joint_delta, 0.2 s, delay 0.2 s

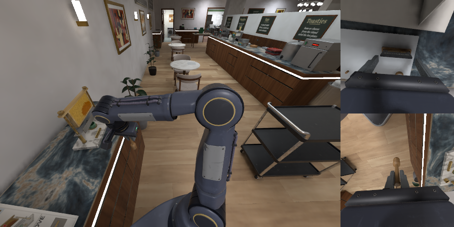R joints -32 22 8 94 -34 78 88, 426 -62 253, 20 -17 -97, 63 78 0, 14. L joints 24 38 -67 84 35 61 -32, 242 643 59, 0 -1 -100, -87 50 0, 104. Torso joints 584. Base. Camera 45 -43 687, 65 -40 -65, -53 -85 0

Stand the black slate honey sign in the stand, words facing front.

R500500500500500500500486 L489491500537499472489500 B500500500
